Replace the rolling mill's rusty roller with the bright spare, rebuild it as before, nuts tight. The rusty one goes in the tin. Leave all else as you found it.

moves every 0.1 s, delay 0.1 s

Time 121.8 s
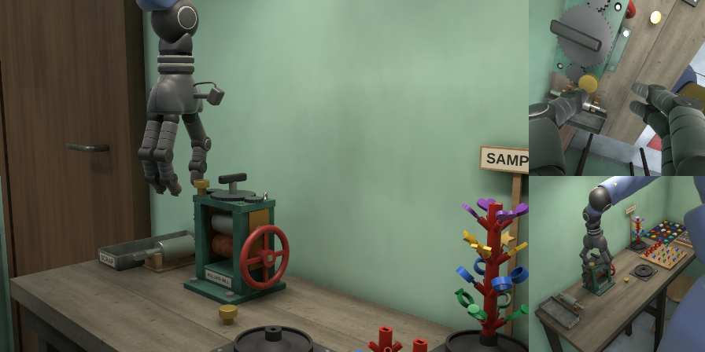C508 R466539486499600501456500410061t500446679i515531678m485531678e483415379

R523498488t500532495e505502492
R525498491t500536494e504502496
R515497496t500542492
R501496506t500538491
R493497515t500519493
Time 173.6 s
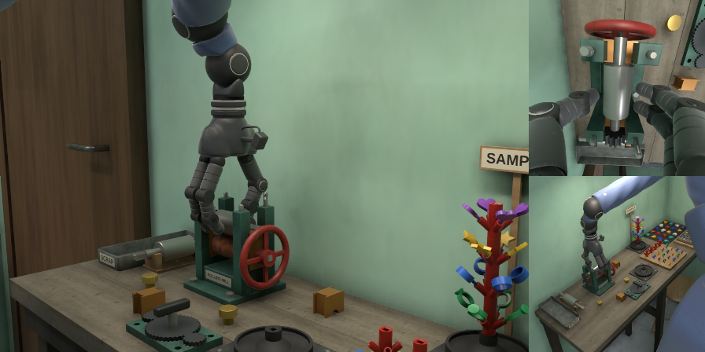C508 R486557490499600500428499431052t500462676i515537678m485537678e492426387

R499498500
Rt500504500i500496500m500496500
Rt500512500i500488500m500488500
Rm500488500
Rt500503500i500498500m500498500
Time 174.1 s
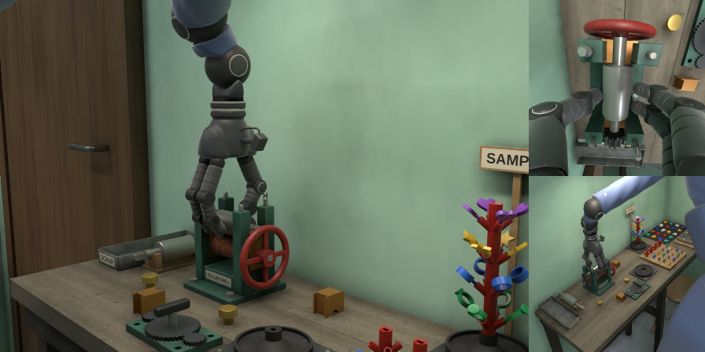C508 R486557490499600500428499431039t500469677i515530678m485530678e492427387

Rt500512495i500492497m500492497
Rt500525490i500483494m500483494
Rt500532486i500477492m500477492
Ri500477492m500477492
Rt500532486i500475491m500475491
hold
Rm500475491
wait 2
R498483500e494491497
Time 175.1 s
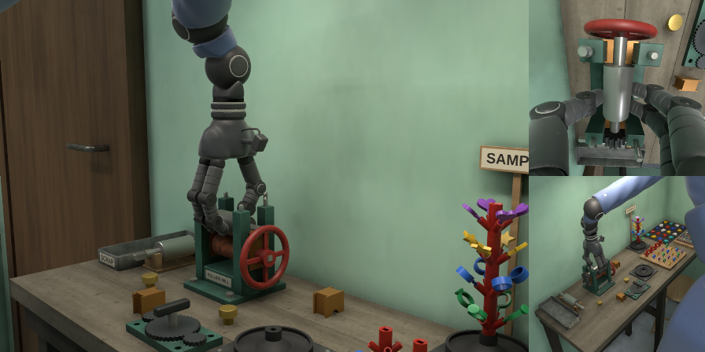C508 R486558490500600500428499431032t500472676i515527677m485527677e492427387

R498468500e488484493
R498458500
R498455500
R499455501
R495460501
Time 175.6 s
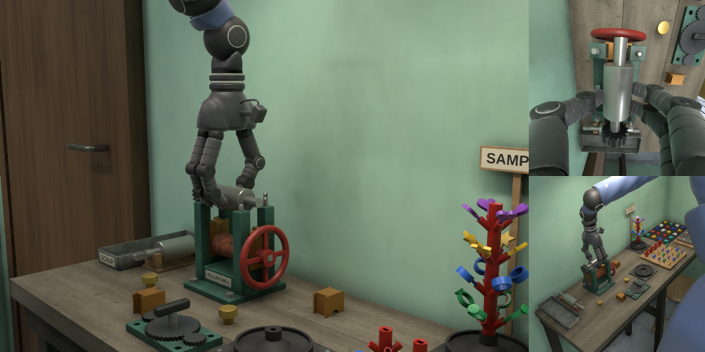C508 R486544490500600500428500431032t500472676i515527677m485527677e487419383

R479473498e489488495
R462488496e492492497
R449504494e498499501
R443516493e503504506
R442522493e504506511
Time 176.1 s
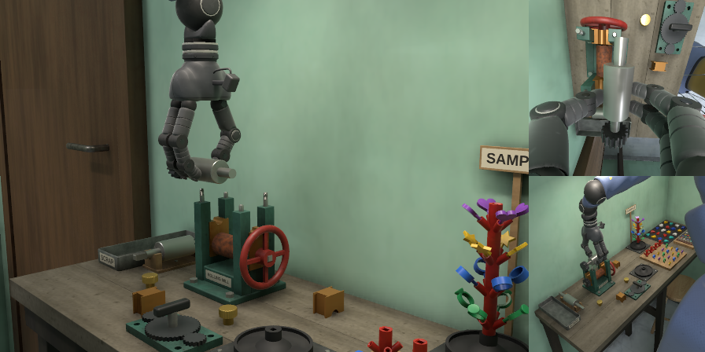C508 R472534488500600500428500431032t500472676i515527677m485527677e482414380

R442522494e503507514
R441522493e502508517
R441522493e501508521
R446523494e501509524
R453526494e502512526
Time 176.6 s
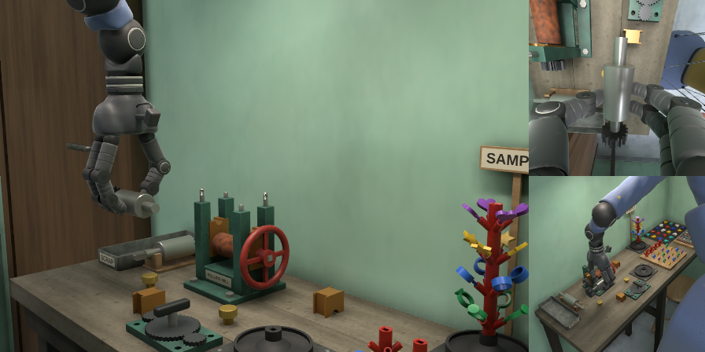C508 R442548483501600500428500431032t500472676i515527677m485527677e481416389

R470529496e505515523
R485530499e508518520
R495529500e510519517
R498528500e510519515
R499527500e510518514
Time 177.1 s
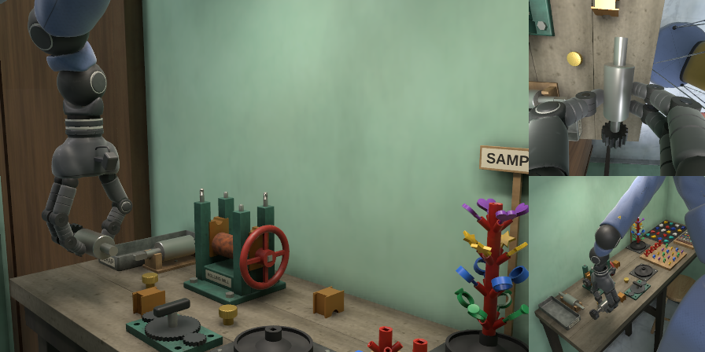C508 R428565482500600500428500431032t500472676i515527677m485527677e483424403

R499525500e509517513
R499514500e505511508
Re503504501
hold
hold
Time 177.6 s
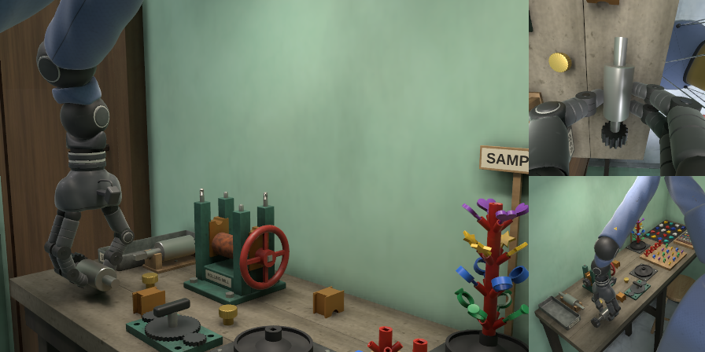C508 R428577481500600500428500431032t500472676i515527677m485527677e486431409

R499503500501501500500
R499512501t500524491i500481494m500480494
R499512500t500508497i500493498m500493498e505509504
R499506500t500499500i500501500m500501500e503505501
R498501499t500498500i500501500m500501500e502502500
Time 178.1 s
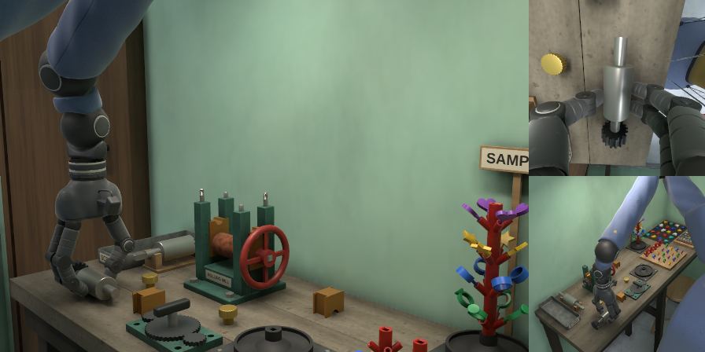C508 R428582482500600501427500431034t500471676i515528677m485528678e487434411

R498501500500500500500t500500499e503502500
Rt500499500i500501500m500501500e502502500
Rt500493500i500506500m500507500
Rt500492501i500508500m500508500
R499499500i500508500m500507500
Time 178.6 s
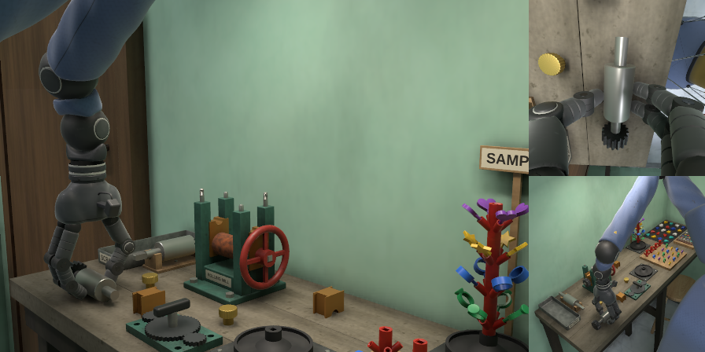C508 R428582481499600501427500431041t500468675i515531678m485532678e487434411

Ri500503500m500502500
hold
hold
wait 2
R499483500
R499468500e495482481
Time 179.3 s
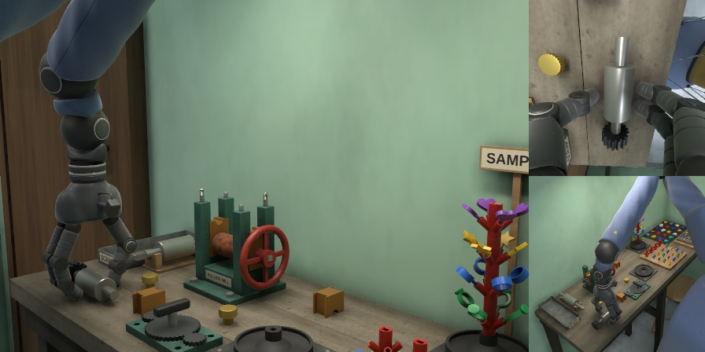C508 R428582481499600501427500431052t500462676i515538678m485537678e487434411

R499461500e493478478
R501462501e492480479
R513466508501503497500e490480482
R528472515503505493500
R542481522505508489500
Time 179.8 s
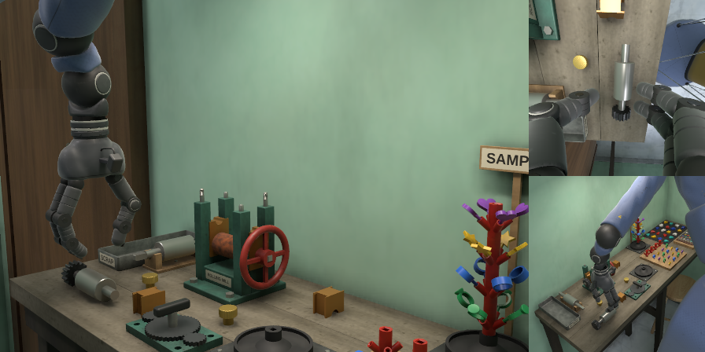C508 R432563484503600503425504434052t500462676i515538678m485537678e483423401

R551491526506509486500e489492505
R555496528507510485500e489494511
R554496528508510486500e491497512
R556496527508510485500e493500513
R552497525508509486500e495503514
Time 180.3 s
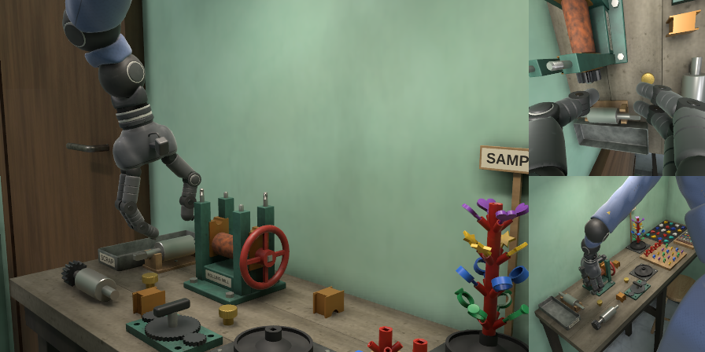C508 R461558498526596512419529449052t500462676i515538678m485537678e477418402

R532498516506506491500e497502510
Re499501505
hold
R498499500
hold
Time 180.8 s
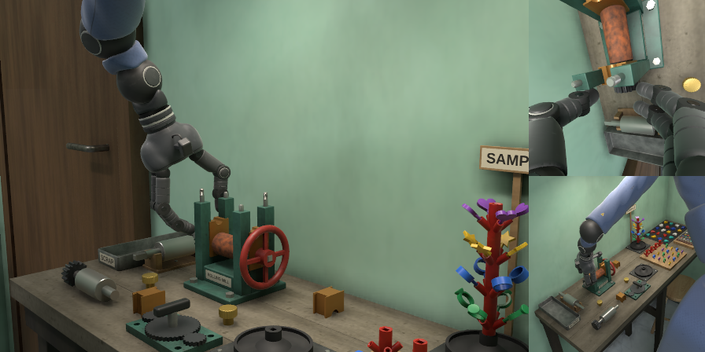C508 R473557504537592516419540457052t500462676i515537678m485537678e476418405

hold
R499500501
hold
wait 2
R499512500
R499525500499499499500
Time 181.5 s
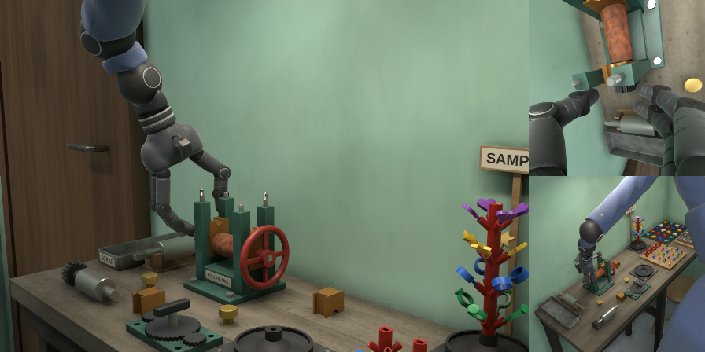C508 R473558504537591516419540457052t500462676i515537678m485537678e476419406

R499525501
R499516501
R499507499
R498502499
hold
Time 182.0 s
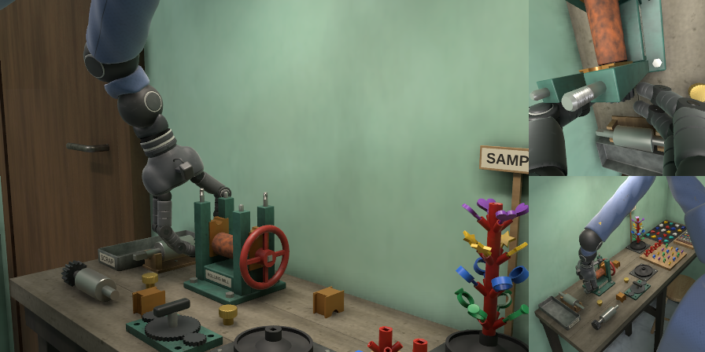C508 R473568504538591516420541456052t500462676i515537678m485537678e478424411

Rt500504500i500496500m500496500
Rt500511500i500489500m500488500
Rt500511500i500489500m500488500
Rt500511500i500489500m500488500
Rt500499500i500501500m500500499
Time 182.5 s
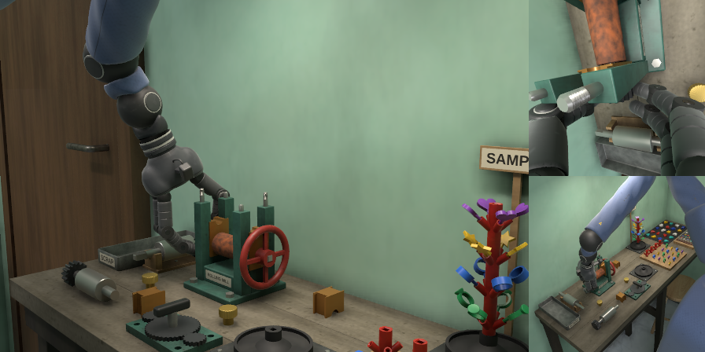C508 R473568504538591516420541456035t500470676i515529678m485528678e478424411

Rt500504499i500497499m500499499
Rt500509496i500492497m500496498
Rt500513496i500489497m500492498
Rt500512496
Rt500513496i500488497m500495499
